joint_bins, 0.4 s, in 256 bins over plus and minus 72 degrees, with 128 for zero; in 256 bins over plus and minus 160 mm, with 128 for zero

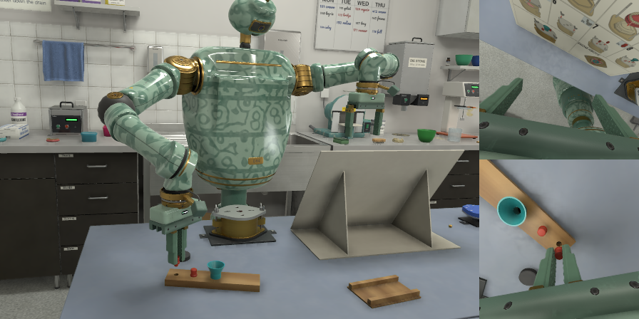R joints 64 53 -77 72 -129 88 149, 502 -412 59, 1 0 -100, 41 -91 0, 12. L joints 114 56 -103 121 136 -107 98, 384 240 296, 0 0 -100, 0 -100 0, 110. Torso joints 425. Base. Camera 1243 -685 443, -85 48 -20, 48 87 4

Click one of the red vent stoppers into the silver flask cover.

141 137 127 150 125 146 126 16 128 128 128 128 128 128 128 255 128 128 128 128
